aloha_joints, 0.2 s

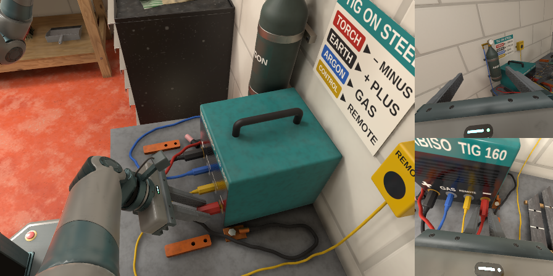R joints 83 26 -124 115 -160 69 111, 626 -92 61, 66 8 -75, 13 -99 0, 24. L joints -2 33 43 137 -101 67 -19, 511 410 405, 91 -41 -10, -42 -90 -11, 128. Torso joints 834. Camera 591 -383 670, 10 63 -77, 99 -14 1
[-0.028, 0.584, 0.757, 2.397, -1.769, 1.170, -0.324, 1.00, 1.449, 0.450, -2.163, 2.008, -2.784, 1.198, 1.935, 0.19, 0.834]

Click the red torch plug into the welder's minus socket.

[-0.023, 0.585, 0.747, 2.389, -1.775, 1.168, -0.326, 1.00, 1.440, 0.446, -2.156, 1.947, -2.806, 1.156, 1.925, 0.00, 0.835]
